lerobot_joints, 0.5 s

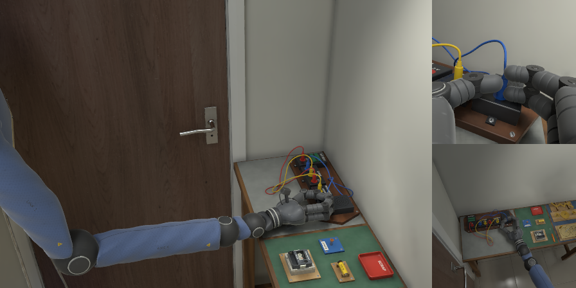R joints 16 1 -4 67 0 10 83, 1035 -208 59, 100 5 5, 5 -99 16, 0, tips 0 -13 158, 15 9 160, -15 10 160. Torso joints 925. Base. Camera 309 -1303 1092, 27 80 -54, 94 -34 -4
{"j1.pos": 16.0, "j2.pos": 1.5, "j3.pos": -3.8, "j4.pos": 67.0, "j5.pos": 0.3, "j6.pos": 10.4, "j7.pos": 83.0, "grip.pos": 0, "thumb_x.pos": 0.0, "thumb_y.pos": -13.1, "thumb_z.pos": 158.1, "index_x.pos": 15.2, "index_y.pos": 9.3, "index_z.pos": 159.7, "middle_x.pos": -15.2, "middle_y.pos": 10.0, "middle_z.pos": 159.7, "t1.pos": 925.1, "forward.pos": 0.0, "left.pos": 0.0, "turn_left.pos": 0.0}

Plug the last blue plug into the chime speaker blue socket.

{"j1.pos": 16.0, "j2.pos": 1.5, "j3.pos": -3.8, "j4.pos": 66.9, "j5.pos": 0.3, "j6.pos": 10.6, "j7.pos": 83.0, "grip.pos": 13, "thumb_x.pos": 0.0, "thumb_y.pos": -23.0, "thumb_z.pos": 158.4, "index_x.pos": 15.2, "index_y.pos": 21.5, "index_z.pos": 159.9, "middle_x.pos": -15.2, "middle_y.pos": 21.3, "middle_z.pos": 160.0, "t1.pos": 925.2, "forward.pos": 0.0, "left.pos": 0.0, "turn_left.pos": 0.0}
